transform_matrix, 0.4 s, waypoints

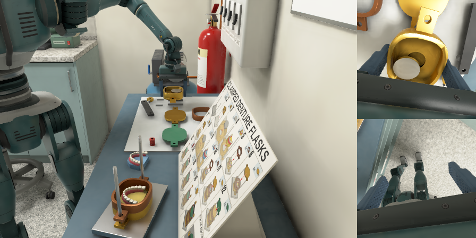R 378 -175 1226, 0 0 -100, 0 -100 0, 110. L 139 581 915, 1 -1 -100, -65 -76 0, 88. Base. Camera 1038 -150 1347, -69 58 -43, 65 76 0
right matrix: 1.000 -0.001 -0.001 0.378 -0.001 -1.000 -0.001 -0.175 -0.001 0.001 -1.000 1.226; gripper: 0.110
left matrix: 0.759 -0.651 0.014 0.139 -0.651 -0.759 -0.010 0.581 0.017 -0.002 -1.000 0.915; gripper: 0.088
base: 0.000 0.000 0.000

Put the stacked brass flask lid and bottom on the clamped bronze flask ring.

right matrix: 1.000 -0.001 -0.001 0.378 -0.001 -1.000 0.001 -0.176 -0.001 -0.001 -1.000 1.225
left matrix: 0.716 -0.698 0.007 0.233 -0.698 -0.716 -0.018 0.472 0.018 0.009 -1.000 0.969; gripper: 0.078
